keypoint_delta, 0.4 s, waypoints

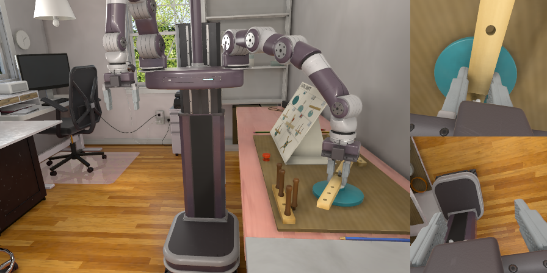R -311 189 1004, 0 100 0, -99 0 11, 94. L 390 391 762, 0 100 0, -81 0 58, 29. Base. Camera 472, -1 30 95, 100 4 0

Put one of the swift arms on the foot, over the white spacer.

R500500500 L500501500484501512517501489 B500500500
